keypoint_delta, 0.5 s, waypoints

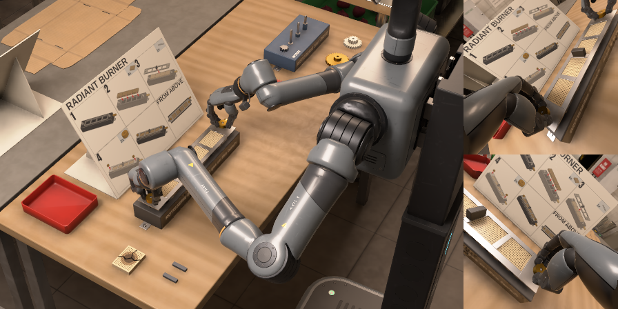R -27 1374 1589, 0 100 1, -91 -1 42, 16, tips 14 27 123, 24 57 124, 6 62 125, -14 43 56. L -207 1375 1300, -1 100 0, 49 1 -87, 14, tips 23 -30 123, 25 -63 125, 6 -59 124, -14 -43 56. Camera 2277, 0 69 73, 100 0 0

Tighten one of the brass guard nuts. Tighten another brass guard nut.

R501500501487500506514501493t513535484i499487495m500477488r500500500 L501499500491500513509500490t496465484i498520492m500512493r500501501
